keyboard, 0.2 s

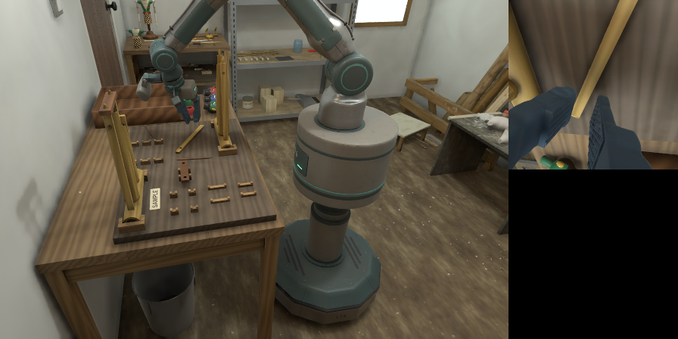R -220 510 1061, 17 95 27, -98 13 18, 19. Base. Camera 1356, 1 56 83, 100 -2 0

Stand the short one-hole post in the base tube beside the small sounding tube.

> a2 f5 s17 i13 e3 j4
